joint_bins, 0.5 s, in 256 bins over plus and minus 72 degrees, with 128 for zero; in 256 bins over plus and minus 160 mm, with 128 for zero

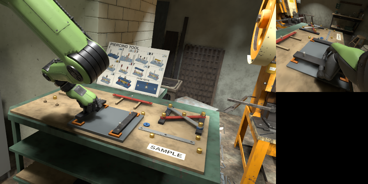R joints -34 42 115 -102 162, 205 -471 45, 28 -29 -92, -72 -69 -1, 11, tips 18 29 107, 19 64 109, 7 45 63, -10 43 56. Torso joints 843. Base. Camera -571 -284 427, 84 -43 -34, -42 -90 10

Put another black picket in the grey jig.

128 127 127 129 128 0 128 128 128 128 128 128 128 128 128 128 128 128 115 128 128 128
